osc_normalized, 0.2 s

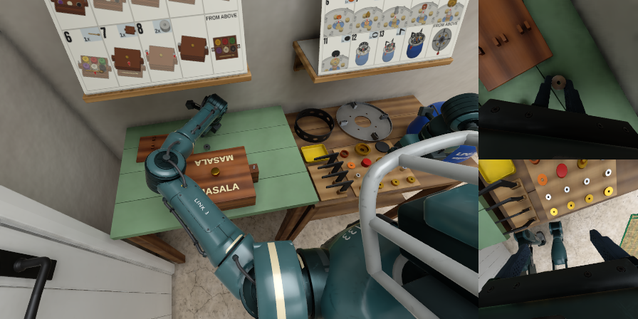R 320 -201 153, 0 0 -100, 0 -100 0, 110. L 614 393 17, 27 34 -90, 78 -62 0, 24. Base. Camera 33 263 686, 54 -1 -84, -6 -100 -3

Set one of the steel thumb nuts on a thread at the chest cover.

[0.000, 0.000, 0.000, 0.000, 0.000, 0.000, -1.00, -0.052, -0.028, 0.066, 0.000, 0.000, 0.000, 0.74, 0.000, 0.000, 0.000]
